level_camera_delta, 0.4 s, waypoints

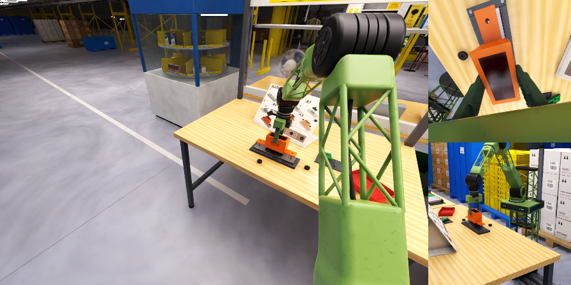R 347 554 808, 0 100 -1, 62 1 78, 58. Base. Camera 666, 0 58 82, 100 0 0

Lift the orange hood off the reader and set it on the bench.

R503425494500500500492 B500500500
